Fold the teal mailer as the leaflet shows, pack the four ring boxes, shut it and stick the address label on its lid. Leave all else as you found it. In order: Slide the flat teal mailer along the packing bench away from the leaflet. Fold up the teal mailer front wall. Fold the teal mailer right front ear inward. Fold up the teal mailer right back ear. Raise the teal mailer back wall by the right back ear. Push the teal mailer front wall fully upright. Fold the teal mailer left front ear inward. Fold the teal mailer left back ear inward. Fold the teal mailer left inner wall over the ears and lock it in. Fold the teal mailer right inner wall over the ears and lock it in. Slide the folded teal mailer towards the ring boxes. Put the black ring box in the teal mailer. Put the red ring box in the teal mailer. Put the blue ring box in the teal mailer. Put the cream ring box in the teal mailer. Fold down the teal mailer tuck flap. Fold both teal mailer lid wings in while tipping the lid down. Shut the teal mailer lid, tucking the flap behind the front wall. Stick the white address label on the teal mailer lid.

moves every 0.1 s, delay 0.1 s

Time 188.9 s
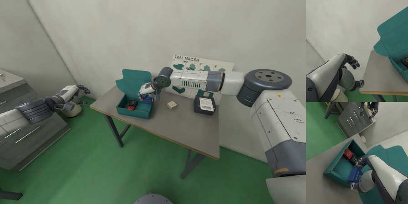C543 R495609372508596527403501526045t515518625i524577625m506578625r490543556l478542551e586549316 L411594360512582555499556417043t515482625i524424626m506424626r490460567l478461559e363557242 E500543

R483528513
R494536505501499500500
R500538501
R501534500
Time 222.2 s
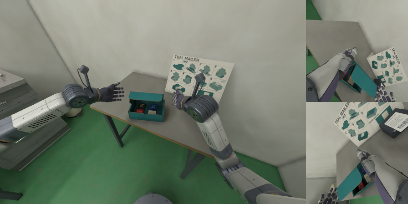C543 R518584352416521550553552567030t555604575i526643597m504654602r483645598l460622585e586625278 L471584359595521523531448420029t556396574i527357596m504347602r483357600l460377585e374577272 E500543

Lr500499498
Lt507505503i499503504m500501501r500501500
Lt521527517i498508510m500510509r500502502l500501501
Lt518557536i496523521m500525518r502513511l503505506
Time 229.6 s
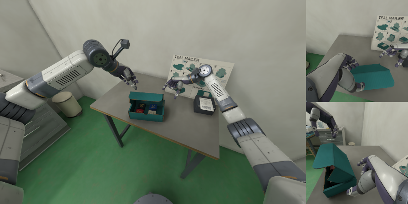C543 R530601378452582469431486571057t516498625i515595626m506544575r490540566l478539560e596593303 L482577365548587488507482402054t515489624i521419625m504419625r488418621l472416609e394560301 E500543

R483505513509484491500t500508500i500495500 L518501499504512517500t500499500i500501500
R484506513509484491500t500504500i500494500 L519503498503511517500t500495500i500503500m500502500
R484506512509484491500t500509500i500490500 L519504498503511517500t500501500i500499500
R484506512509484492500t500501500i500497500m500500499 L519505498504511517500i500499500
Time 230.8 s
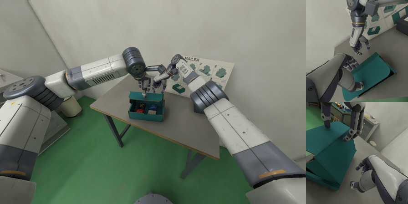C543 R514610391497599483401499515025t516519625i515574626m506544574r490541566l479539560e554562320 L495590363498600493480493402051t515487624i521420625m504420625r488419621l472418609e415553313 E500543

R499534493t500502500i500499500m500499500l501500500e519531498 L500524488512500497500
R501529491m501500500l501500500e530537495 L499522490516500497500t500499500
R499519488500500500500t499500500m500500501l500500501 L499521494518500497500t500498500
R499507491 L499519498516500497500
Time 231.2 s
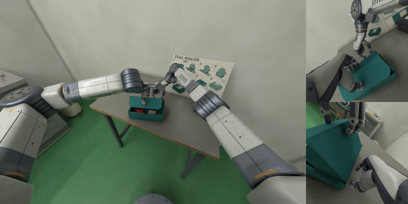C543 R514622389498599484401500513022t516521625i515573625m507543574r490541566l479539560e559572319 L495599360502599511481511403052t515488624i521420625m504420625r488419621l472418609e408560310 E500543

L500518501513500497500
L501512502508500498500t500497500
R500501501 L500507503t501497500
Lt501496500
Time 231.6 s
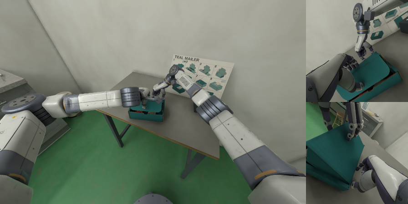C543 R514623387498599485401500513022t515522624i515573626m506543575r490541566l479539560e564577318 L495604360505596526481526405052t514488624i521420625m504420625r488419621l472418609e405566308 E500543

hold
L500501501t501496500
L500503503
L501508508e501500501
L501510510t502496500
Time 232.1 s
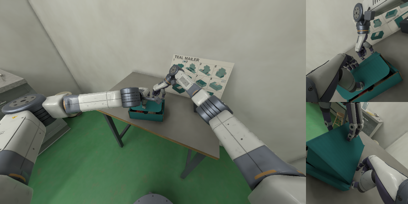C543 R514623387498599484401500513022t515522624i515573626m506543575r490541566l479539560e564577318 L495605361505596526481526405052t515487624i521420625m504420625r488419621l472418609e405567308 E500543

L501508507
L501503503500500500500
Ri499499500 Lt501495500
hold
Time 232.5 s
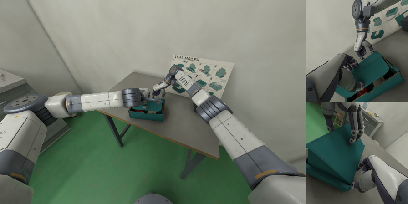C543 R514623387498599484401500513022t514522624i515573626m506543575r490541566l479539560e564577318 L495607363505597526481526405052t515487624i521420625m504420625r488419621l472418609e406567309 E500543

L500502501
Rt501499500 L500507499506500499500
L499512495511500498500
L499515492507500498500
Rt502500500 L499513492500500500500
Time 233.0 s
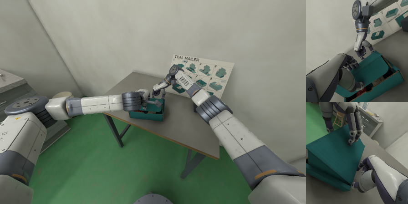C543 R513623387498599484401500513022t514521624i514573626m506543575r490541566l479539560e563577318 L495609362506595532481532407051t515486624i521420625m504420625r488419621l472418609e405569308 E500543

Rt502500500i501499499 L500509495496500501500
L500506497
Lt500496499i500501500m500501500r500503500l500502500
Lt500494499i500503500r500504500l500504500
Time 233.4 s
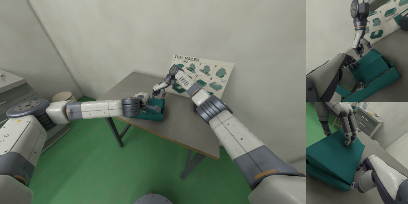C543 R514623387498599484401500513022t515521624i515572625m506543575r490541566l479539560e563577318 L495612360506595531481532407053t516486625i521418625m504418625r488419621l472418609e404571307 E500543

Rt501503500i500499500m500500499l500500499 Lt499494499m500502500
Rt500504499i500498500m500500497r500500498l500500497 L499503497
Rr500500497 L498503492499501501500
Rt500503499i500498500m500500497 L497503487t500496500i500504500
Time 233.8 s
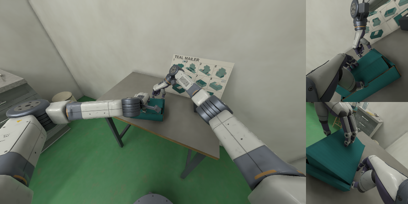C543 R514623387498599484401500513020t515523624i515571625m506543574r490541566l478539559e563577318 L495612360506595531481532407052t516485624i521418626m504417625r488423621l472421609e404571307 E500543

Ri500498500m500500497r500500497l501501498 L496503484499502502500m500504499
R501494501t500496501i500502501m500500502r500500502l500500502 L496504483t500505501i500502500m500504500r499496500l500496500e495498497
R503483503m500500502l500500502 L496507485i500502500
R503482503r500500502l500500502 L498506490499500501500m500503500
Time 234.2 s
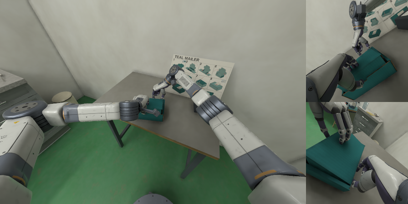C543 R514622387498599484401500513017t515525623i515570625m506543571r490540563l479540557e564577318 L493613355505595531479531407048t515482624i521419626m504418625r488423621l472421609e402571305 E500543

Rm500500502r500500502l500500501 Lt500502500i500502500m500504500
R500499501
Lm500505500
Li500502499m500505499
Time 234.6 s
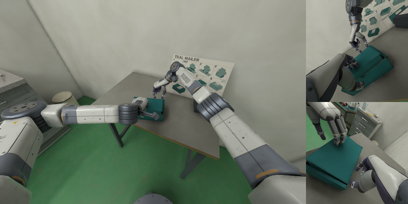C543 R514618388498599484401500513021t515521624i516572626m506543574r490540566l478539559e563574318 L493614352504595531479531407052t515486625i521420626m504418626r487419621l472418609e402572305 E500543

hold
L500500500500500500500i500500499
Li500499501
Li500499501
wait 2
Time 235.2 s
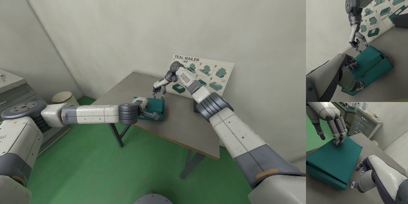C543 R514618388498599484401500513022t515521624i516572626m506543574r490540566l478539559e563574318 L493614352504595531479531407050t515486625i521420626m504421625r487419621l472418609e402572305 E500543

R499505499 L500499502
R498511498 L500498504m500502500
R498514497 L500498505
R499510498 L501498504m500498501
R501495500 L500501499
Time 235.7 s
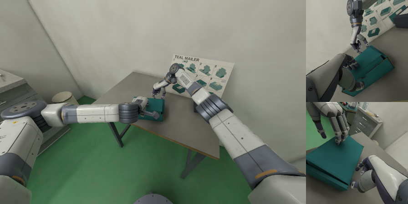C543 R514621387498599484401500513022t515521624i516572626m506543574r490540566l478539559e563576318 L493613353504595531478531407049t515486625i521420626m504423625r487419621l472418609e402571305 E500543

R504478503 L499505493
R508462506501501500500 L498509490m500499500
R510456506501502501500 L498512490
R514463500503506502500 L499513493
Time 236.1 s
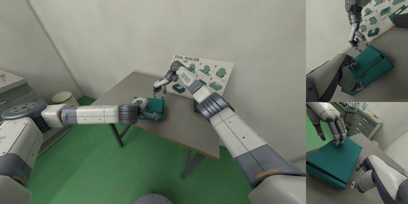C543 R515615388498599485401500514022t515521624i516572626m506543574r490540566l478539559e564573319 L492615352504595531479531407052t515486625i521420626m504419626r487419621l472418609e401572305 E500543

R518474494505510504500 L500513496m500502499
R524488486507514506500 L500511498m500503499
R525493482508515508500e563534474 L501508500
R525497479509516508500 L500498502
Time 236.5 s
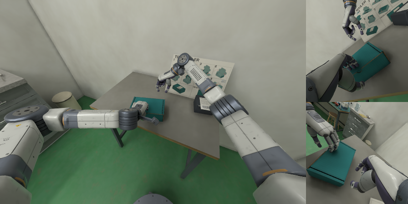C543 R521603387492599492403495525022t515521624i516572626m506543574r490540566l478539559e579577316 L492619350504595531479531407052t515486625i521420626m504419625r487419621l472418609e401575304 E500543

R523497479509517508500 L500488503
R523497480509517508500 L501475506e501483505
R523497480509517508500 L500467508m500499500e500478505
R523496479509516508500 L493463511e495475501
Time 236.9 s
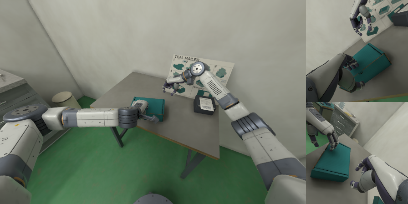C543 R530602379482598507413481544022t515521624i516572626m506543574r490540566l478539559e601589303 L492616351504595531479531407050t515486625i521420626m504421625r487419621l472418609e401573304 E500543

R523497479509516508500 L485464513
R523497480508516508500 L482470514
R523498480508517507500 L484477512
R523498480509517507500 L490488507
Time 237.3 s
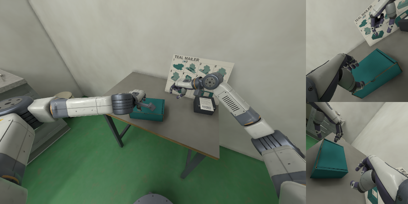C543 R539601372475594524427466559022t515521624i516572626m506543574r490540566l478539559e615595288 L488602355504595531478531407051t515486625i521420626m504420625r487419621l472418609e398565303 E500543

R524499479509517507500 L496494503
R525500479509516508500
R526501480509516508500
R527503480509516508500
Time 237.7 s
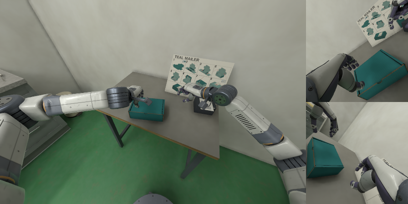C543 R548600365473587540446452569022t515521624i516572626m506543574r490540566l478539559e625598271 L486599357504595531478531407051t515486625i521420626m504420625r487419621l472418609e396563302 E500543

R528505479509517507500t500501500
R528506479509517507500
R529507479509517507500
R530507479509517508500
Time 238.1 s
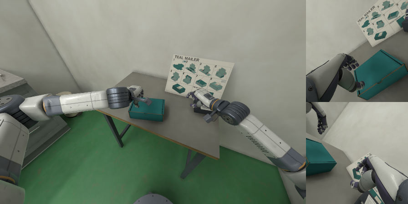C543 R559601357476579557467438571021t515522624i516572626m506543574r490540566l478539559e629603252 L486599357504595531479531407051t515486625i521420626m504420625r487419621l472418609e396563302 E500543

R530508479509517508500
R530508479509517507500
R531508480508518507500
R531508480508518507500
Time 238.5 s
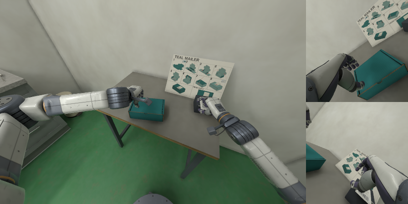C543 R570603350482569570489427568021t515522624i516572626m506543574r490540566l478539559e621616232 L486599357504595531479531407051t515486625i521420626m504420625r487419621l472418609e396563302 E500543

R529508480509517507500i499499500
R524508483507514506500
R518505488505511505500
R510503494503506503500
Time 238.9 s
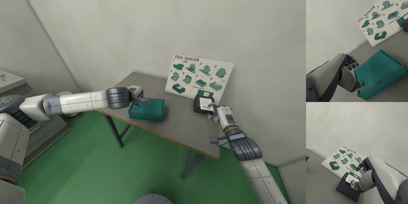C543 R582605342492559580510420559021t515522624i515572626m506543574r490540566l478539559e602628215 L486599357504595531479531407051t515486625i521420626m504420625r487419621l472418609e396563302 E500543

hold
hold
hold
Li500499500
Lt516493500i501490500m500496501
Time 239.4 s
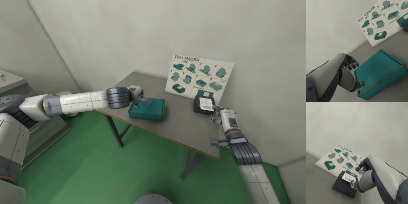C543 R585606341495557582515419557020t515522624i515571626m506543574r490540566l478539559e596630212 L486599357504595531479531407051t515486625i521420626m504420625r487419621l472418609e396563302 E500543

Lt542471493i502473496m500480502r500488501l499496499
Lt553448477i504453484m500457497r498467497l496489497
Lt537433460i504454479m500439482r496447485l491472487
Lt504435454i504465477m501453480r496454480l490468481
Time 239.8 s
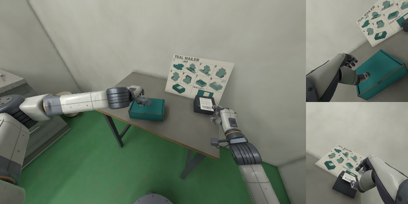C543 R584606341495557582515419557020t515522624i515571626m506543574r490540566l478539559e596630212 L486599357504595531479531407051t555463619i523394622m504400627r487406622l471414608e396563302 E500543

Lt486456469m501474484r498474484l493475483
Lt488479483i501491491m501490491r499490491l497489491
Lt494494496m500494494r499493493l498494493
R500501501t500501500 L499501501500501500500t495499501m500495495l499496495
